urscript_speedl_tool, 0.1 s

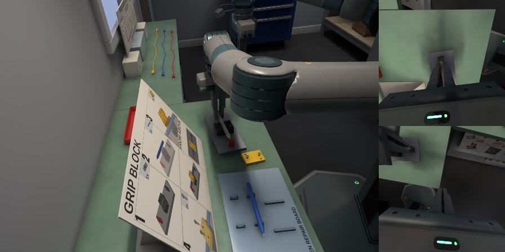R 158 446 898, 0 100 0, -11 0 99, 3. L 54 553 722, 0 100 0, 98 0 20, 11. Base. Camera 597, -6 64 77, 100 9 0

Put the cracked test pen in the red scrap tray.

speedl(in_tool([0.000, 0.000, 0.000, 0.00, 0.00, 0.00]), a=5) # right
rq_move(254) # right
speedl(in_tool([0.010, -0.012, -0.129, -0.02, -0.01, 0.00]), a=5) # left
rq_move(255) # left
set_base([0.000, 0.000, 0.00])
